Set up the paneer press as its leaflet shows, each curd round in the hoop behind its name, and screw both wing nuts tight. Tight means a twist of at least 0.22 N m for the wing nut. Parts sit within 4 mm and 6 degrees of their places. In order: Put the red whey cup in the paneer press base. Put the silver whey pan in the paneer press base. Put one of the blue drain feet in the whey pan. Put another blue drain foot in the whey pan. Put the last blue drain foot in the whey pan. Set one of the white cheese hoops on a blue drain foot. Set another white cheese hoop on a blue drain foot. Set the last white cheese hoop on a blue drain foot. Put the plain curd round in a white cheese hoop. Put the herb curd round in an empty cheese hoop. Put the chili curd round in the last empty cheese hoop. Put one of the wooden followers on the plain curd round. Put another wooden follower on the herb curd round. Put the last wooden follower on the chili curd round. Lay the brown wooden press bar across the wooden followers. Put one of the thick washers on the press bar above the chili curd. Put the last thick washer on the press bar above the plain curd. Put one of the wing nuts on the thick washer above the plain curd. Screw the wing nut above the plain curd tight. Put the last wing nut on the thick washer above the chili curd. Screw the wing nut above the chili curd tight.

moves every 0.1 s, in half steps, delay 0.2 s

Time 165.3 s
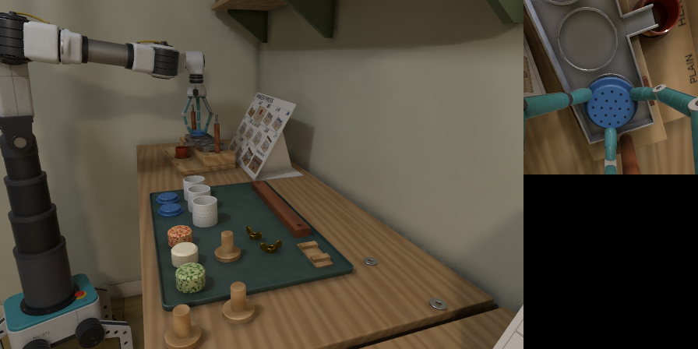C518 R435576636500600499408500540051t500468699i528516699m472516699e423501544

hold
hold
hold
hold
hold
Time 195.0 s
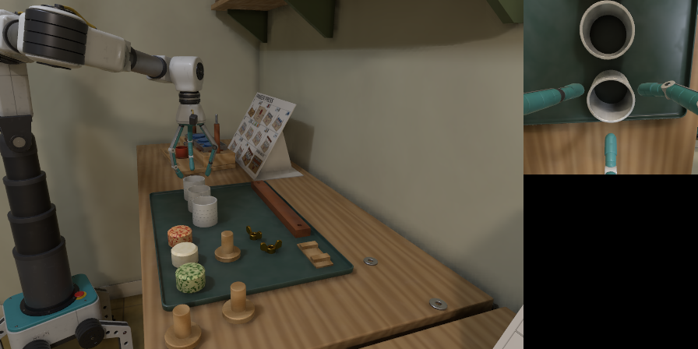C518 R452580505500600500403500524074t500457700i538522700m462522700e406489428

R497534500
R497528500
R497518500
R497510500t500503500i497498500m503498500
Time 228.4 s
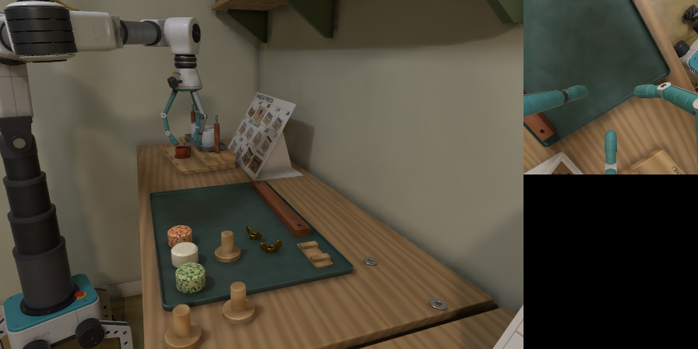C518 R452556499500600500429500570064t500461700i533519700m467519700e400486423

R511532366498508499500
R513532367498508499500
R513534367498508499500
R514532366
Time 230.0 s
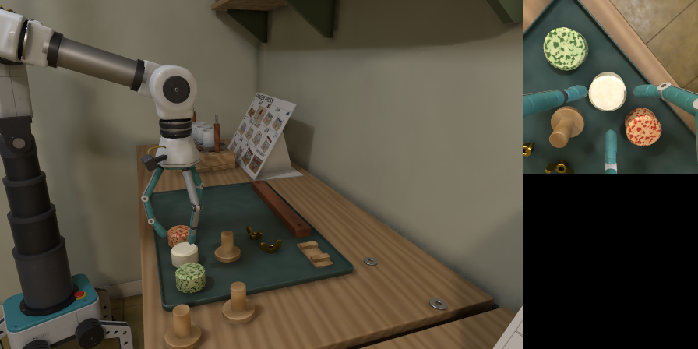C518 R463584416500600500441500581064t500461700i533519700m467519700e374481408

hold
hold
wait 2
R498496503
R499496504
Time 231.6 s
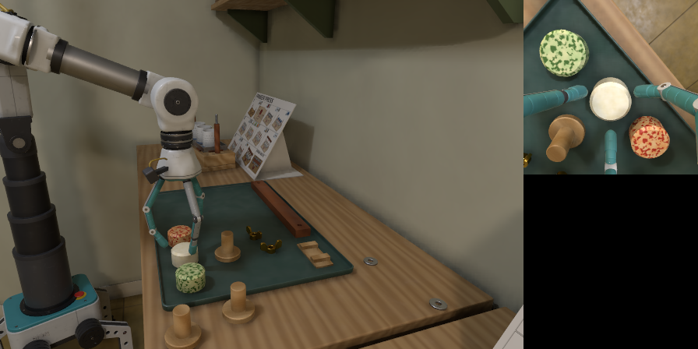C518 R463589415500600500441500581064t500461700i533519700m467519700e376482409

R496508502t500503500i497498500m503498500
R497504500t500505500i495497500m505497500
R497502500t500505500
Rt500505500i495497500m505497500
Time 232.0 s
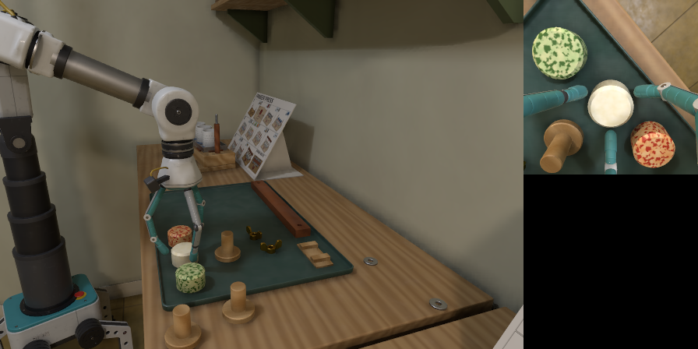C518 R463593415500600500441500581063t500462700i533519700m467519700e377482410

Rt500505500i495497500m505497500
Rt500501500i499500500m505497500
Rt500504499i495497499m505497499
Rt500508498i489494497m510494497
Rt500512496i484491495m515492495
Rt500512497
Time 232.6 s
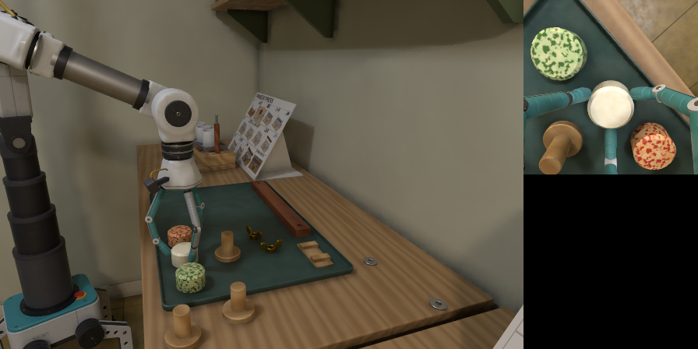C518 R463594415500600500441500581051t500468700i528516700m473516700e377482410

hold
R498488503i486491496m514491496
R498472503t500510498
R496446519
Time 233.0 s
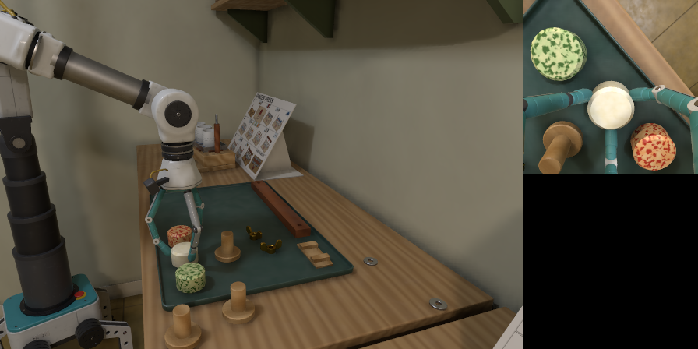C518 R463594415500600500441500581049t500469699i527516699m473516699e377482410

R492420543
R488410575500498500500e485496494
R485416604e492502497
R484432623
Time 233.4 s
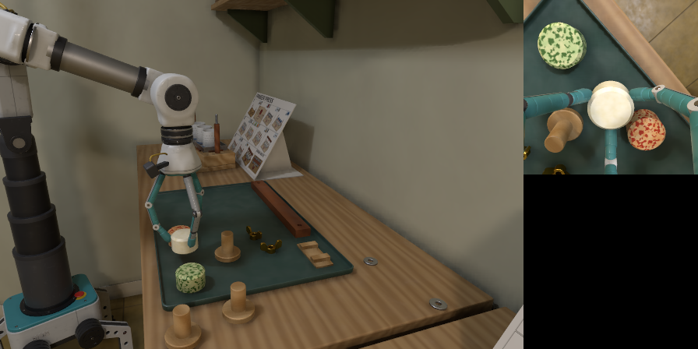C518 R462585419500600500441501581049t500469699i527516699m473516699e375481409

R483448635502496501500
R479462640
R480470643502496501500
R480474643
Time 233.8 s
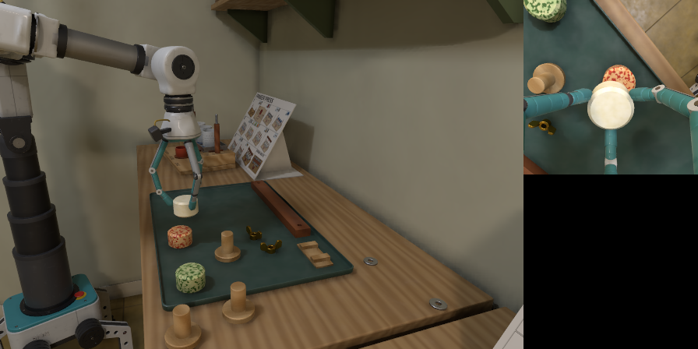C518 R460574439501600500440501580049t500469699i527516699m473516699e374481408

R482476644500496500500e551514521
R482476644e558518526
R480476645500496500500e564522531
R479478644
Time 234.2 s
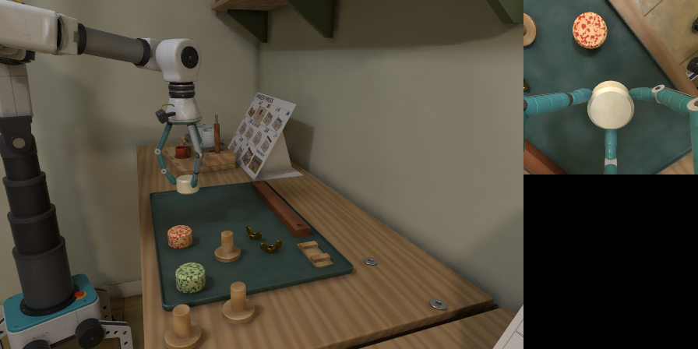C518 R457570463500600499438501579049t500469699i527516699m473516699e380481411

R479478644502496501500
R480478643
R480476643502496501500
R480478643
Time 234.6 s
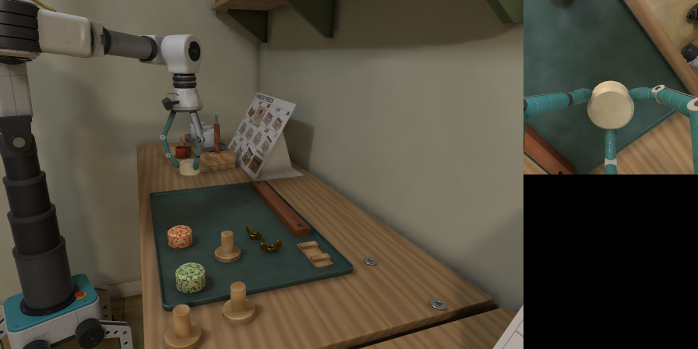C518 R454567487500600499437501578049t500469699i527516699m473516699e392484417

R479476644500496500500
R479478644
R479476644503496500500
R478478641
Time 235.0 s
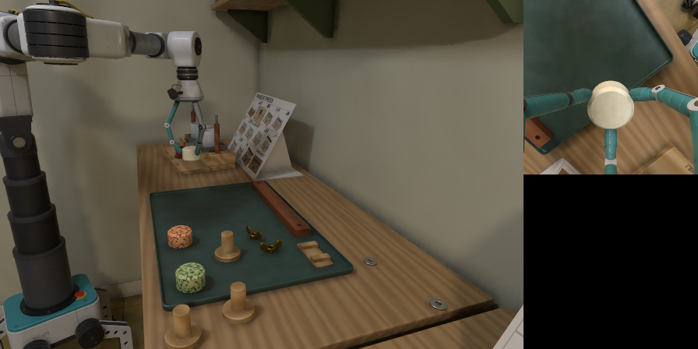C518 R451563512500600499435501576049t500469699i527516699m473516699e406487429

R478476641503496500500
R478476641
R479476644500496500500e565508619
R479478644e559502625
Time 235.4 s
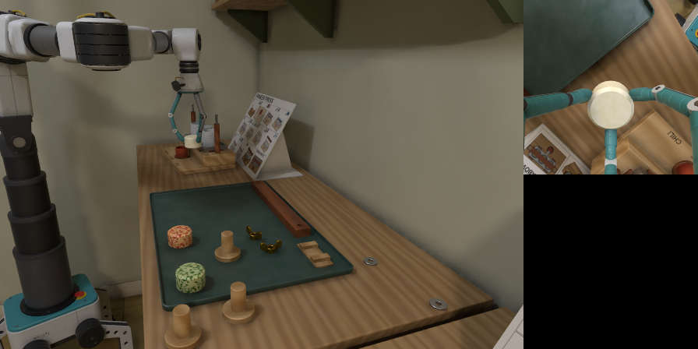C518 R448560536500600500434500575049t500469699i527516699m473516699e420490445

R479478644500496500500
R478476641
R478476641501496498500
R478476641
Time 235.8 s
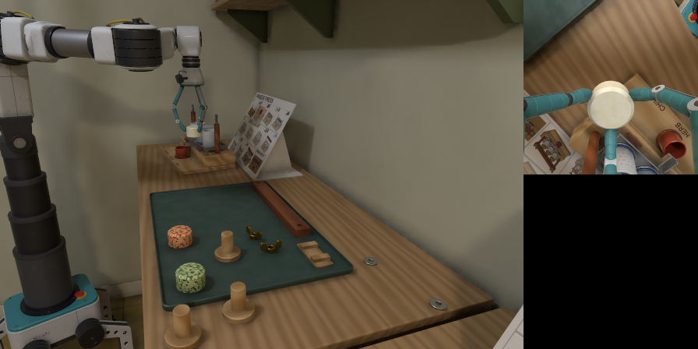C518 R445557560500600500432500574049t500469699i527516699m473516699e431491467

R480476643
R479476644501498498500e509490636
R477476643501496498500e501486638
R478478641e492488636
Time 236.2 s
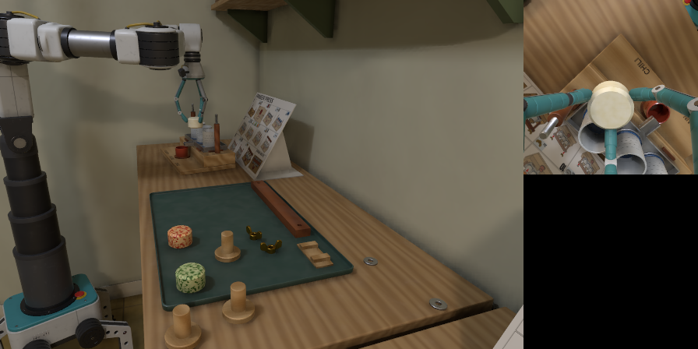C518 R441553584500600500431500573049t500469699i527516699m473516699e436491490

R478480641501496498500e483488635
R478486641
R478492641501496498500
R479508637
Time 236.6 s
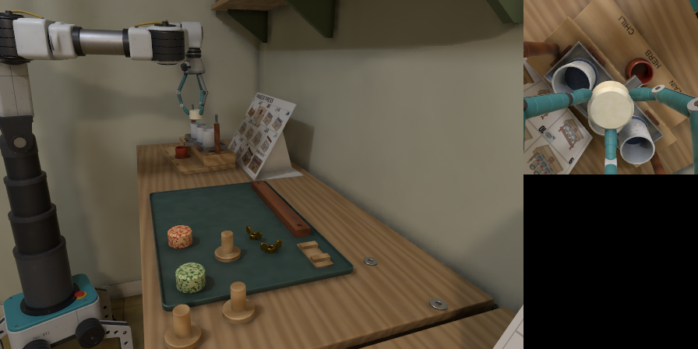C518 R438550608500600499430500571049t500469699i527516699m473516699e435489515

R480528628503496500500
R484544602
R489550564
R495542528
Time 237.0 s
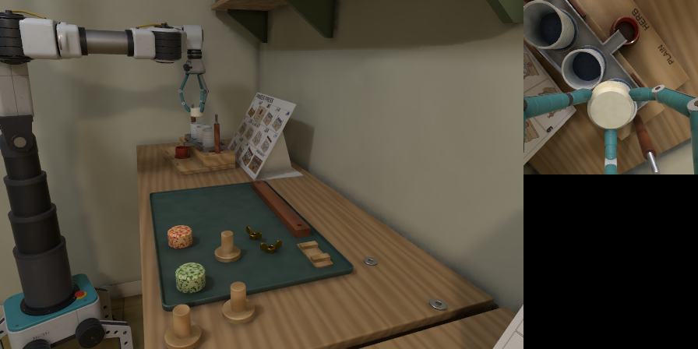C518 R435552631500600499428500570049t500469699i527516699m473516699e428489538

hold
R497508500
hold
hold
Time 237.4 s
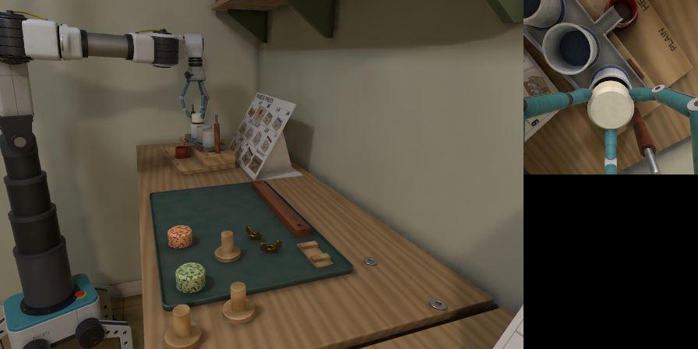C518 R435559637500600500428500569049t500469699i527516699m473516699e424492545

hold
R496496499498500499500
hold
R496498499t500507499i488493497m511492497
R497500500502500501500t500505500i491495498m509494498
R498502499t500505500i493496498m508495498
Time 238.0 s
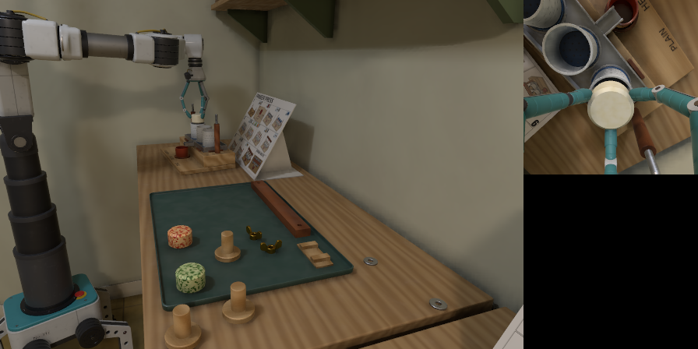C518 R435559637500600500428500569049t500469699i527516699m473516699e424493545

R498506499t500505499i494497498m507496498
R496510499t500504499i495497498m506497498
R496516499i495497499m505497499e500506500
R496518499i496497499m505497499e500506500
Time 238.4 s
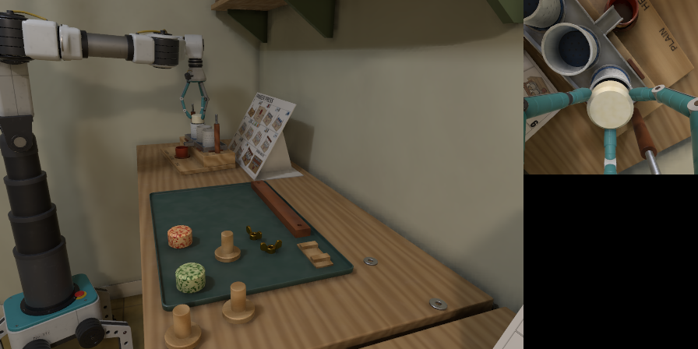C518 R435560637500600501428499569050t500468700i527516699m473515699e424493545

R497518500t500503499m504498499e499506502
R497514500
R497510500t500503500i496498499
Rt500502500i498499500m502499500
